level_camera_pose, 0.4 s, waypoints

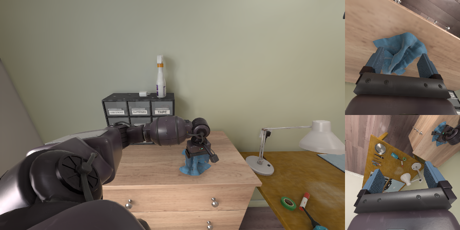R 284 -68 177, 0 100 0, -66 0 75, 94. L 117 431 452, 1 100 0, -97 1 -23, 80. Camera 497, 0 40 92, 100 0 0
R571483294500600500434500575094 L529608363501600500403501477080

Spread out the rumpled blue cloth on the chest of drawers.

L528614359501600501402501479080
